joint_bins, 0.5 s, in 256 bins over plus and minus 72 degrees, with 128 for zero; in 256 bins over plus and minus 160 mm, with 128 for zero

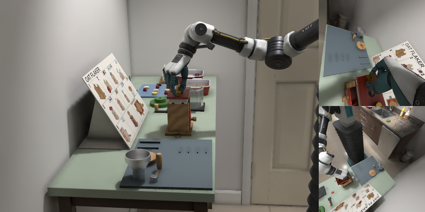R joints 24 49 86 69 -81 -36, 495 -466 170, -1 -1 -100, 83 56 -1, 9, tips 14 30 124, 16 63 125, 6 44 70, -10 40 62, -21 39 56. Torso joints 444. Base. Camera 728 986 609, -11 -94 -32, -99 12 -4

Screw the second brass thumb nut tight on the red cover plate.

118 110 150 52 122 227 0 128 128 128 128 127 127 128 128 124 128 129 125 127 128 125 128 128 128 128
